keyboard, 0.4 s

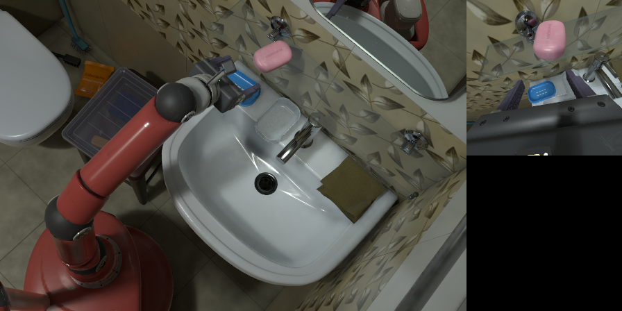R 114 977 524, 61 53 58, 69 -1 -72, 84. Camera 2046, 9 94 32, 99 -10 0

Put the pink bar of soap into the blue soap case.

> d7 r67 s13 i6 e7 l6
